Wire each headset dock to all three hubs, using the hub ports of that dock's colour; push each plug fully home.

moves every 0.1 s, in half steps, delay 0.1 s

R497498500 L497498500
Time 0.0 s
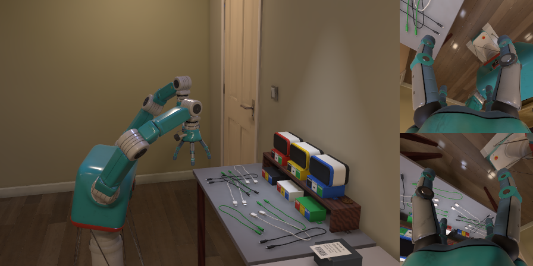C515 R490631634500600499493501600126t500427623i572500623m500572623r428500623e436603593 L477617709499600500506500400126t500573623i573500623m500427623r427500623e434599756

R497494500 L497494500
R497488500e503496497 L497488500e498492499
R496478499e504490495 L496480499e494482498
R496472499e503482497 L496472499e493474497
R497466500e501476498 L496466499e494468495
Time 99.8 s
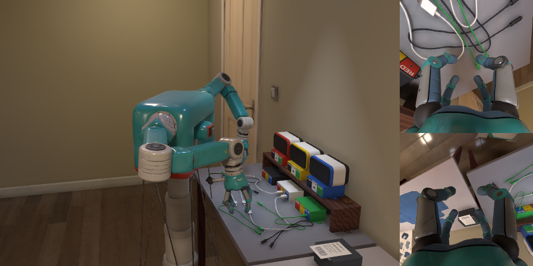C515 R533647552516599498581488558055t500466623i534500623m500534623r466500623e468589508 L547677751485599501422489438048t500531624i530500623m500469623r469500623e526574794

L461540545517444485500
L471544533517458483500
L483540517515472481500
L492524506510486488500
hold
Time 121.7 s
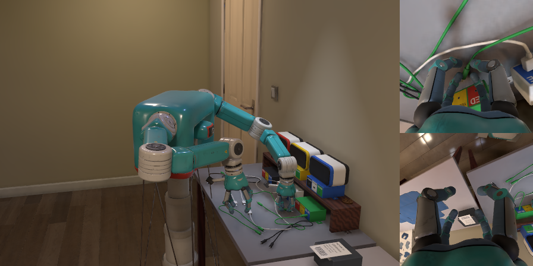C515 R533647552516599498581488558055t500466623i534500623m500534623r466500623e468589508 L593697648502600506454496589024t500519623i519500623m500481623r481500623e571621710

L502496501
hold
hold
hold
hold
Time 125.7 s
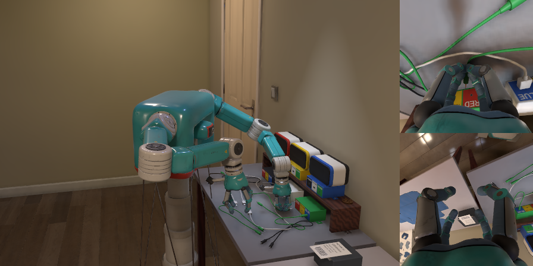C515 R533647552516599498581488558055t500466623i534500623m500534623r466500623e468589508 L590697647507600499433505574004t500506622i504500622m500488622r487500622e570624715

Lt500477482i470500473m500531475r532500475
Li470500472m500532474r532500474
L500498500t500476481i469500471m500532473r533500473
Lt500475480i468500470m500533472r534500472
Lt500475479i468500468m500534470r535500470
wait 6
Lt500478482i471500473m500531474r532500474
Lt500491492i486500488m500518488r519500488
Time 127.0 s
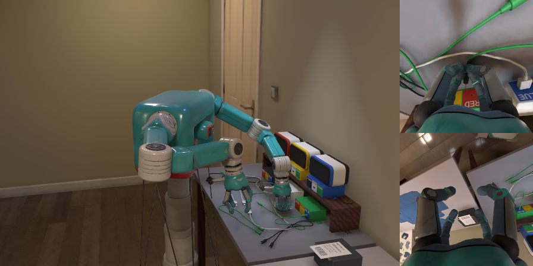C515 R533647552516599498581488558055t500466623i534500623m500534623r466500623e468589508 L590697647507600499434505575004t500505622i504500621m500488622r487500622e570624715

Lt500507499i506500499m500500498r501500498
L499498502t500513501i514500502m500493501r494500501
Lt500512502i514500503m500492501r493500501
Lm500492502r493500502
Lm500497501r497500501
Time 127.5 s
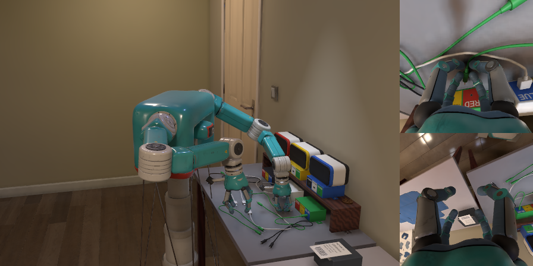C515 R533647552516599498581488558055t500466623i534500623m500534623r466500623e468589508 L590697647507600499434505575024t500518623i517500623m500481623r481500623e570624715

Lt500501500
Lm500501500r501500500
L500500500
L504500498
L507500498
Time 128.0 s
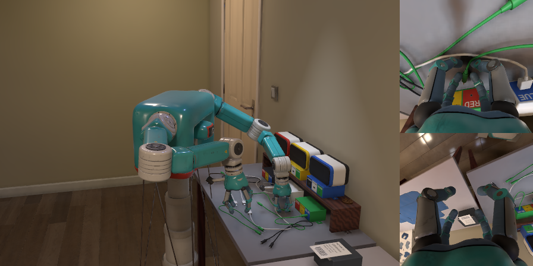C515 R533647552516599498581488558055t500466623i534500623m500534623r466500623e468589508 L590697647507600499434505575025t500519623i518500623m500481623r481500623e570624715

L508500499t500499500
hold
hold
hold
hold
L508500499502510504500
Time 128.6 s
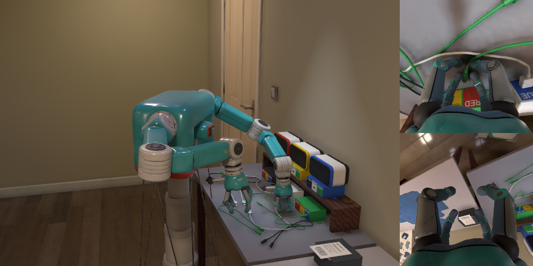C515 R533647552516599498581488558055t500466623i534500623m500534623r466500623e468589508 L591697646506600499434505575024t500519623i518500623m500481623r481500623e570624714

L514500499502520510500
L510498498501516508500i501500501
L503498500
hold
hold
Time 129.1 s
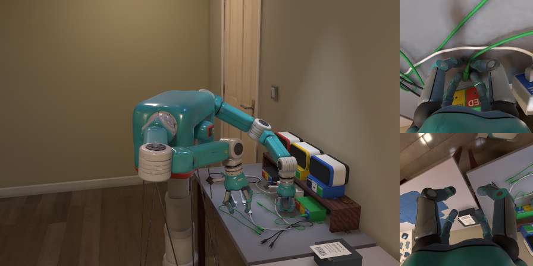C515 R533647552516599498581488558055t500466623i534500623m500534623r466500623e468589508 L593697646501600500441501581024t500518623i519500623m500481623r481500623e571623712

Li501500500
hold
Lt500495500i495500500m500505500r506500500
hold
Lt500495500i495500500m500506500r506500500
Lt500495500i494500500m500501499r501500499
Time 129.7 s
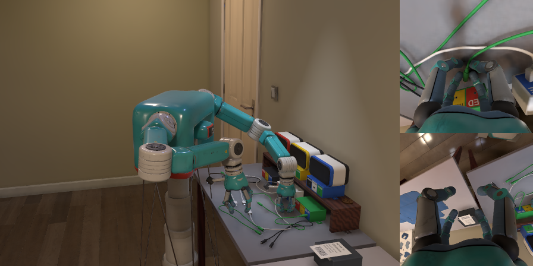C515 R533647552516599498581488558055t500466623i534500623m500534623r466500623e468589508 L593697646501600500441501581018t500514623i515500623m500484624r485500624e571623712

Lt500495500i494500500r501500499
Lt500495500i494500500
Li499500500
Lt500489494i484500491m500517492r517500492
Lt500479485i470500477m500531480r531500479
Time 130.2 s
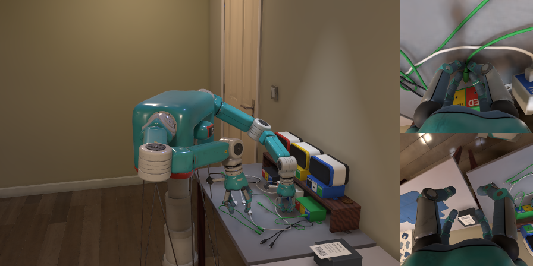C515 R533647552516599498581488558055t500466623i534500623m500534623r466500623e468589508 L593697646501600499441501581014t500511624i511500624m500483623r485500624e571623712

Lt500472478i463500466m500538469r538500468
Lt500474479
Lt500476481i466500469
Lt500480484i471500473m500528477r529500474
hold
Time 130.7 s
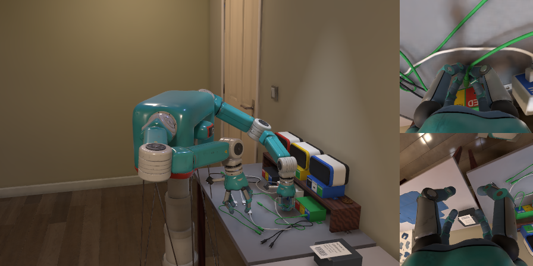C515 R533647552516599498581488558055t500466623i534500623m500534623r466500623e468589508 L593697646502600500441501581000t500504620i504500620m500494619r494500620e570623712

Lt500501503i500500503m500497504r499500503
Lm500498504
Lt500499502i497500501m500499503r500500502
Lt500495500i493500502m500503501r505500500
Lt500494499m500505500
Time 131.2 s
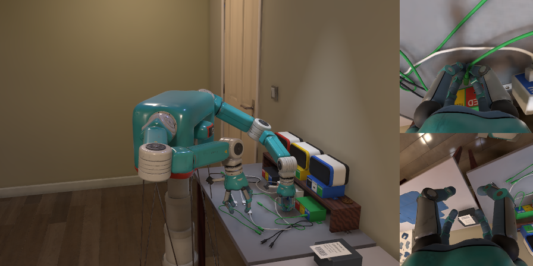C515 R533647552516599498581488558055t500466623i534500623m500534623r466500623e468589508 L593697646502600500441501581002t500507624i507500624m500491623r491500624e571623712

Lt500492499i492500500m500506500r507500500
Lm500509501r509500501
Lt500487493i484500492m500515492r517500494
Lt500474483i466500477m500531476r531500476
Lt500466473i453500458m500541458r543500458
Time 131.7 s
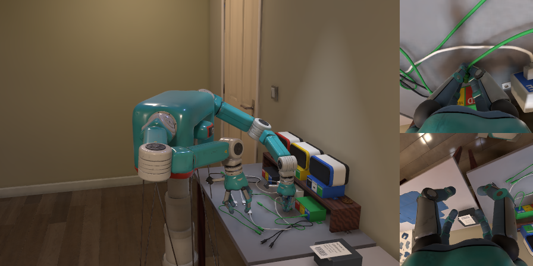C515 R533647552516599498581488558055t500466623i534500623m500534623r466500623e468589508 L594696646502600500441501581000t500506626i505500627m500493626r493500627e571622712

Lt500465472i452500455m500541458r543500456
Li453500455r542500458
Lm500539460r541500459
Lt500469475i457500461m500536465r538500464
Lt500486488i475500481m500519483r520500482
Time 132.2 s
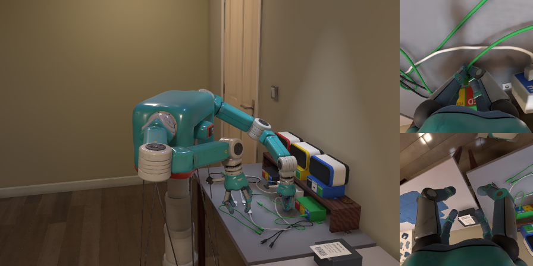C515 R533647552516599498581488558055t500466623i534500623m500534623r466500623e468589508 L593697646502600500441501581000t500505626i504500627m500494625r494500626e571622712

L499502502t500506496i500500493m500496496r496500495
Lt500516499i515500496m500487499r487500498
Lt500512499
Lr490500501
Lt500503500
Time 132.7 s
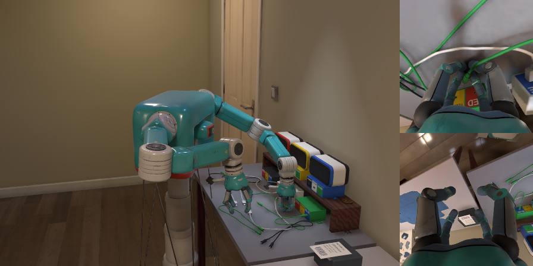C515 R533647552516599498581488558055t500466623i534500623m500534623r466500623e468589508 L593697646501600500441501581021t500518623i514500623m500484623r484500623e571623712

Lt500501500
hold
hold
hold
hold
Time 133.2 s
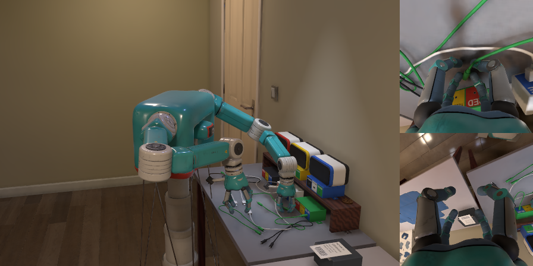C515 R533647552516599498581488558055t500466623i534500623m500534623r466500623e468589508 L593697646502600500441501581025t500519623i519500623m500481623r481500623e571623712

hold
L499496502500512500500
L499494504500520500500
L499494504500514500500
L499496502500506500500
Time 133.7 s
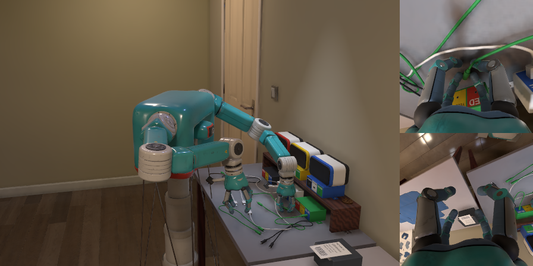C515 R533647552516599498581488558055t500466623i534500623m500534623r466500623e468589508 L593697647501600499448501586025t500519623i519500623m500481623r481500623e571622713

hold
hold
hold
Lm500507500r507500500
hold
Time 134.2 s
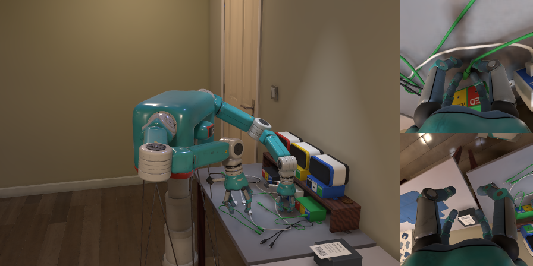C515 R533647552516599498581488558055t500466623i534500623m500534623r466500623e468589508 L593697647501600499450501586024t500519623i519500623m500482624r482500623e571622713

Lm500508500r507500500
Lm500508499r507500500
Lm500509499r507500500
Lm500510497r508500499
Lr510500497
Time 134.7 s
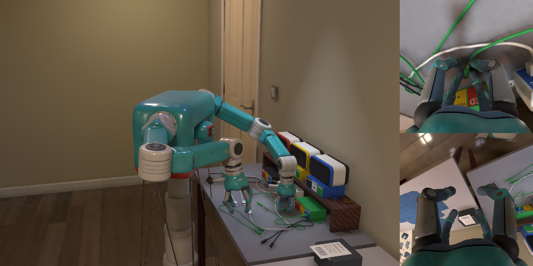C515 R533647552516599498581488558055t500466623i534500623m500534623r466500623e468589508 L593697647501600499450501586020t500519623i519500623m500486626r485500626e571622713

hold
hold
Lt500486498i491500499
hold
Lt500485498i491500499
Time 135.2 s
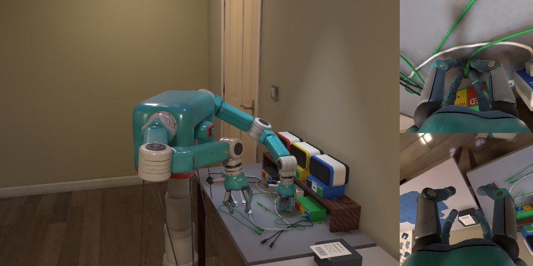C515 R533647552516599498581488558055t500466623i534500623m500534623r466500623e468589508 L593697647501600499450501586014t500513623i516500623m500486626r486500626e571622713

Lt500485495i490500497m500510496r508500497
Lt500484493i489500496m500511495
Lt500481490i488500495m500512495
Lt500479488i490500496m500513495r507499498
hold
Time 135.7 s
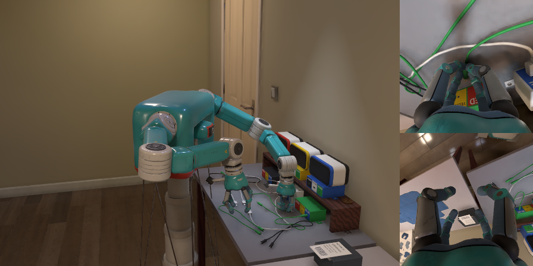C515 R533647552516599498581488558055t500466623i534500623m500534623r466500623e468589508 L593696647501600499450501586009t500506623i510500623m500484627r488500626e571622713

Lt500494494
Lt500492491m500515494r507500498
Lt500493491
Lt500488488
L497500500500496500500t500485487
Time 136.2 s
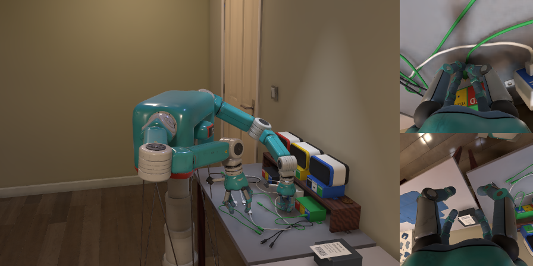C515 R533647552516599498581488558055t500466623i534500623m500534623r466500623e468589508 L593696647502600499450501586009t500506621i509500623m500483627r489500627e571622713

L497494500501480498500t500487490
L496490499502466494500
L496486499501458493500i494500497r509500496
L498486499501456493500i496500498m500512495r510500496
L504488498499456492500
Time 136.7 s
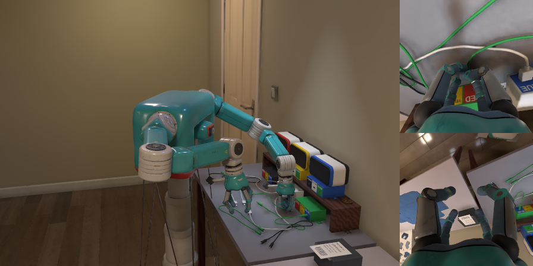C515 R533647552516599498581488558055t500466623i534500623m500534623r466500623e468589508 L593695646505600501429503570000t500492610i506500622m500485627r487500628e571623713

L505488497498458493500i497500499m499511496
L504492498498474496500m499510496r511500496
Li497500499m499510496r511500495
hold
hold
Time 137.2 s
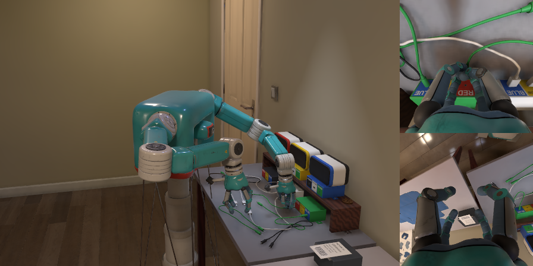C515 R533647552516599498581488558055t500466623i534500623m500534623r466500623e468589508 L594693646509600502414506551000t500492610i507500623m500484627r488500627e570623713

hold
L499504502500500503500
L499510502501500506500
L500512500499500504500
L500508500499500504500
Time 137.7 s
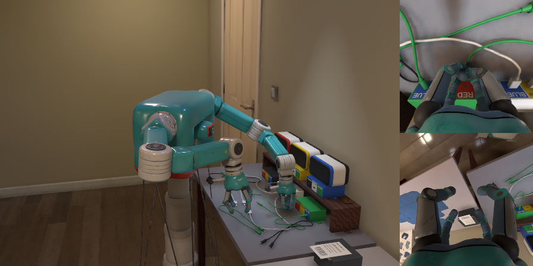C515 R533647552516599498581488558055t500466623i534500623m500534623r466500623e468589508 L594695646506600502414504552000t500492610i507500623m500484627r488500627e570624712

hold
hold
L498498499
hold
Lt500502503i507500500
Lt500513506
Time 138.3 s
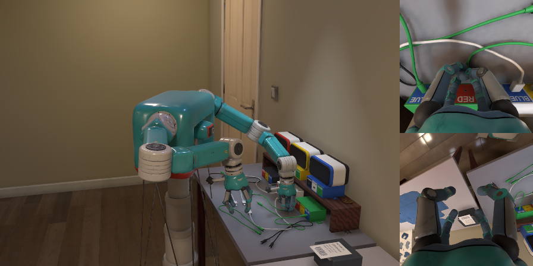C515 R533647552516599498581488558055t500466623i534500623m500534623r466500623e468589508 L594696646504600502414503552000t500492610i507500623m500484627r488500627e569625712

Lt500511504i507500500
Lt500511504i507500500r509500496
Lt500511502i508500500
Lt500511502
Lt500509502
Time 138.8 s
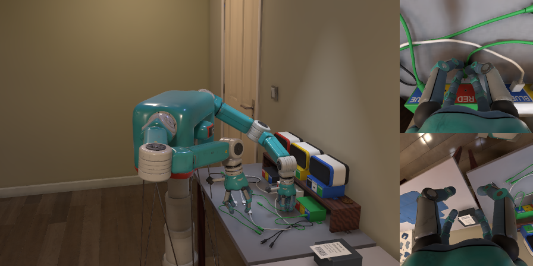C515 R533647552516599498581488558055t500466623i534500623m500534623r466500623e468589508 L594696646505600502414503552011t500508617i518500623m500484627r488500627e569625712

L499498502t500509505
hold
hold
hold
L499502502501500493500
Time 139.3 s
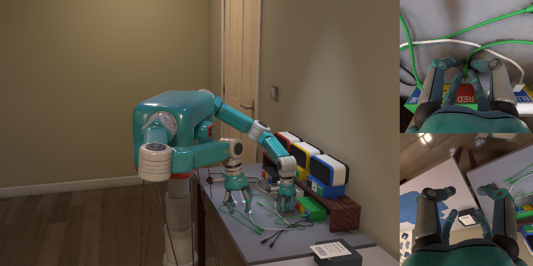C515 R533647552516599498581488558055t500466623i534500623m500534623r466500623e468589508 L594696646505600502414503552021t500519622i521500623m500484627r488500627e569625712

L497504500500500487500
L497502500500500490500
hold
hold
Lt500494502i493500501
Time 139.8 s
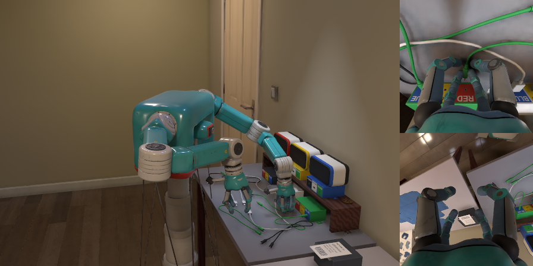C515 R533647552516599498581488558055t500466623i534500623m500534623r466500623e468589508 L594697646511599502415508552021t500519622i521500623m500484627r488500627e569625712

Lt500491502
Lt500490502i493500501
Lt500492500i493500500
Lt500494499i492500499
Lt500491497i493500499
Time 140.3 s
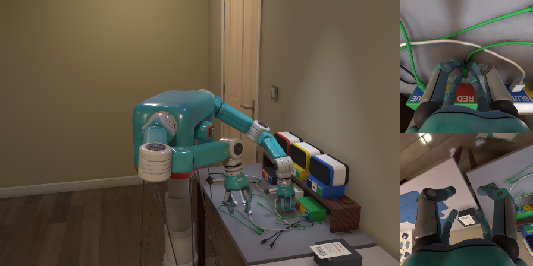C515 R533647552516599498581488558055t500466623i534500623m500534623r466500623e468589508 L594697646511599502415508552012t500510625i512500624m500484627r489500627e569625712

Lt500489495i491500497
L499502502
Lt500498498i494500497
Lt500497497i490500495
Lt500496496i487500494
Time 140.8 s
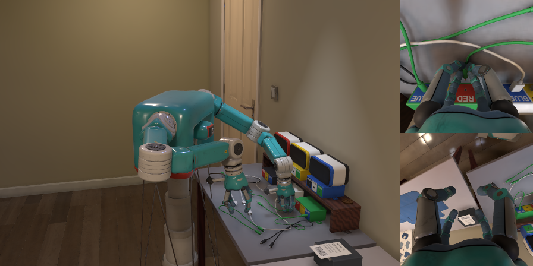C515 R533647552516599498581488558055t500466623i534500623m500534623r466500623e468589508 L594697646511599502415508552012t500509624i511500625m500484627r489500627e569625712

Lt500494495i487500494
Lt500495497i490500495m500517492r515500492
L499504502t500484491i476500484m500533480r531500480
L499506502t500476483i464500469m500544464r542500464
L499506502t500474480i462500464m500546458r544500458
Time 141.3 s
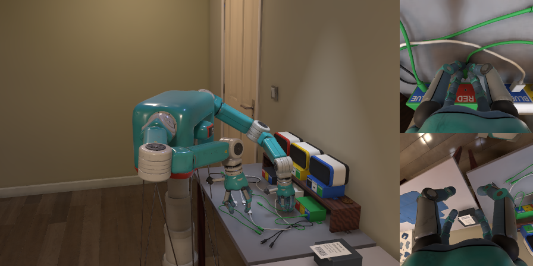C515 R533647552516599498581488558055t500466623i534500623m500534623r466500623e468589508 L594697646511599502415509552007t500506622i509500624m500486627r489500626e569625712

Lt500476481i465500467m500544460r543500459
L499500502t500475480i464500466m500544459r543500458
L499494502502498501500
L497488500503494497500r543500459
L496482499502492491500e507488498
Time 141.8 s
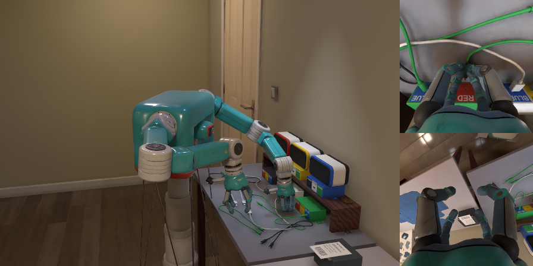C515 R533647552516599498581488558055t500466623i534500623m500534623r466500623e468589508 L594696646511599503414508551005t500506622i507500623m500487626r490500626e569625712

L494480498502492491500
L496484499502494494500
hold
hold
hold
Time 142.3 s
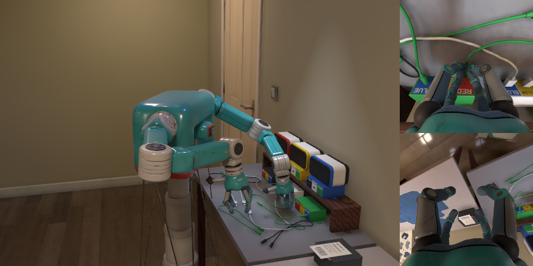C515 R533647552516599498581488558055t500466623i534500623m500534623r466500623e468589508 L594693646517598505412512547005t500506622i508500623m500487626r490500626e570623712

hold
hold
hold
hold
hold
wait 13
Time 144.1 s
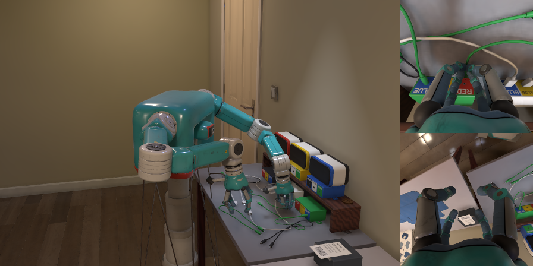C515 R533647552516599498581488558055t500466623i534500623m500534623r466500623e468589508 L594693646516598505412512547005t500506622i507500623m500487626r490500626e570623712

hold
hold
hold
hold
hold
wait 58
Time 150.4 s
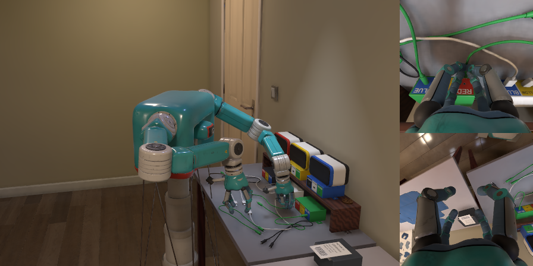C515 R533647552516599498581488558055t500466623i534500623m500534623r466500623e468589508 L594693646516598505412512547005t500506622i507500623m500487626r490500626e570623712

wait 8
L509496502503504490500
L515494504505506481500
L513498503504504485500
L512502504502502494500
L509502502
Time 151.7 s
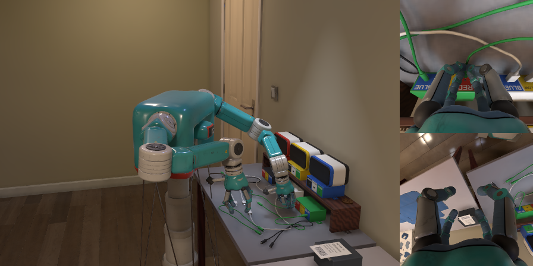C515 R533647552516599498581488558055t500466623i534500623m500534623r466500623e468589508 L597693646526596508415519550005t500506622i507500623m500487626r490500626e571622711

L507500503
L509496502
L512492504
L515492504
L515492504500500497500
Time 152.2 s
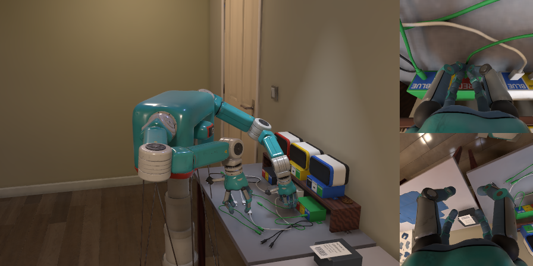C515 R533647552516599498581488558055t500466623i534500623m500534623r466500623e468589508 L599693647525596507415518550005t500506622i507500623m500487626r490500626e571622711

L516492505
L522492508
L525494507
L525494507
L525492507500498500500
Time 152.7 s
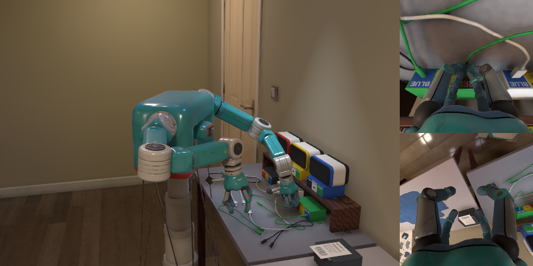C515 R532647552517599498581488558055t500466623i534500623m500534623r466500623e468589508 L600693647525597507416518550005t500506622i507500623m500488626r490500626e571622711

L525490507499498504500
L516492505
L509494505500500497500
hold
hold
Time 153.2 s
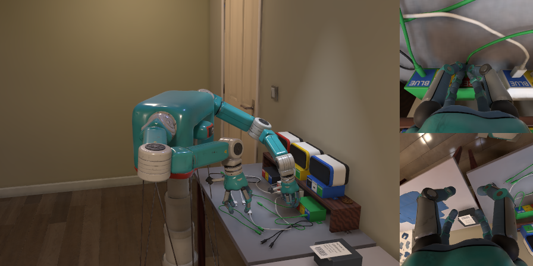C515 R533647552516599498581488558055t500466623i534500623m500534623r466500623e468589508 L601693647520598506415515550005t500506622i507500623m500487626r490500626e571621712

hold
L500498500500500500500
hold
hold
hold
L500498500500500500500
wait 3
Lt500477481i465500468m500542461r542500460
L503496503500500497500t500488489i478500481m500530476r529500475
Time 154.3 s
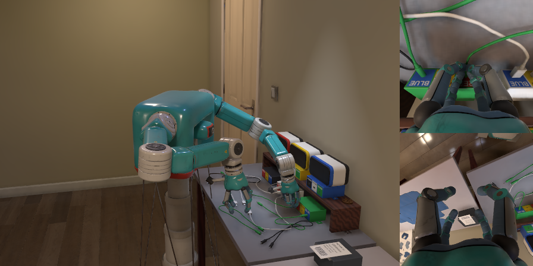C515 R533647552516599498581488558055t500466623i534500623m500534623r466500623e468589508 L601693647520598506414515550005t500506622i507500623m500487626r490500626e571622712

L505494504501500496500t500509499i504500496m500503493r501500493
Lt500522501i522500500m500484497r481500497
L506492502t500526503i525500502m500481498r478500498
Lt500521503i522500503m500477500r479500500
Lt500508501i510500501m500477501r482500501
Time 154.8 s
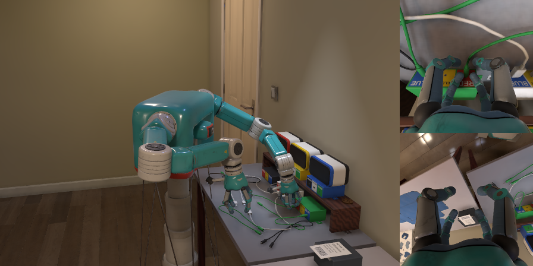C515 R532647552517599498581488558055t500466623i534500623m500534623r466500623e468589508 L600692647522597506415516550037t500530623i529500623m500480621r477500621e571621712

Lt500501500i502500500m500478501r484500501
Lt500498500m500477502r489500501
L513496506m500475503
Lm500474503r496500501
L515496504m500474503r498500501
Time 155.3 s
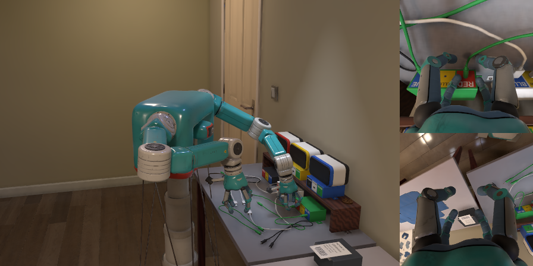C515 R532647552517599498581488558055t500466623i534500623m500534623r466500623e468589508 L599692647522597506415516551041t500531623i531500623m500476620r463500623e571622712

L513494503m500473503r501500501
L512494502m500472502r505500500
L512490502m500473502r507500500
L509480502m500473502
L504468501m500475501
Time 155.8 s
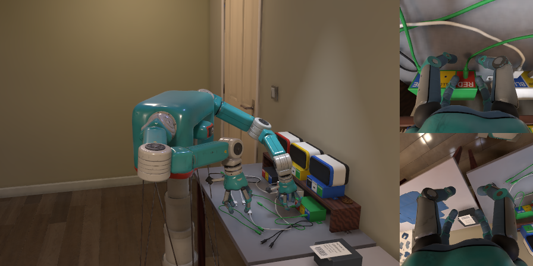C515 R533647552517599498581488558055t500466623i534500623m500534623r466500623e468589508 L598691647522597506416516551050t500531623i531500623m500468623r467500623e571621712

L494456501
L477456502502500501500m500484500r501500500
L453466516502518504500m500492500
L432482533502536507500m500513500
L433494551504548508500m500520500
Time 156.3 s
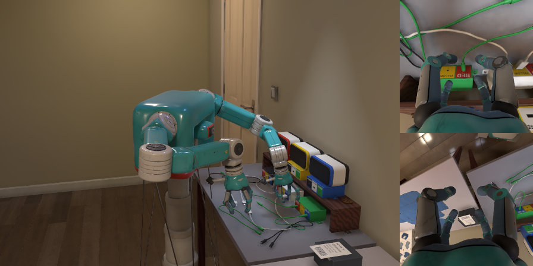C515 R533647552516599498581488558055t500466623i534500623m500534623r466500623e468589508 L590682650521598504423514562067t500531623i531500623m500450624r469500623e573618719

L442498561505554509500m500518499
L451498560504556508500m500511499e501480568
L453496557504556508500e499478564
L455496556502556507500e496478562
L457498556502558507500
